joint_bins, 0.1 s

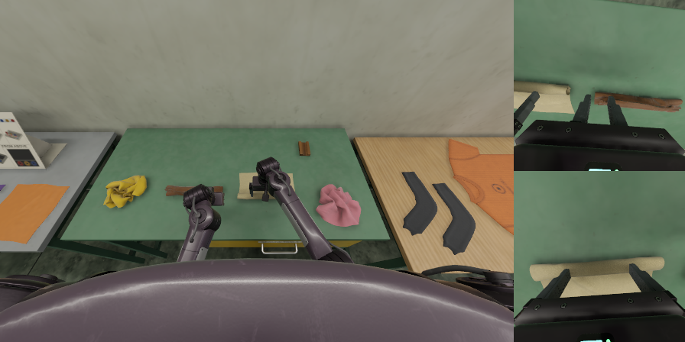R joints 11 -5 -24 79 -3 -91 27, 475 -39 932, 0 0 -100, 0 100 0, 110. L joints -18 -3 -14 113 39 -71 -28, 424 178 974, 37 0 -93, -1 100 0, 30. Torso joints 944. Base. Head 0 56. Camera 126 1 1643, 56 0 -83, 0 -100 0

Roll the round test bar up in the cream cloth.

128 128 128 128 128 128 128 255 128 128 128 128 128 128 128 71 128 128 128 128 128 128
